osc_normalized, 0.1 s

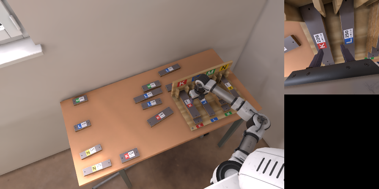R 757 -192 97, 1 -1 -100, 1 -100 1, 56. Base. Camera 200 362 1322, 51 -17 -84, -38 -93 -5

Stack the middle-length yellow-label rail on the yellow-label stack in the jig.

[-0.025, 0.147, -0.008, -0.003, 0.003, -0.014, -0.02, 0.000, 0.000, 0.000]
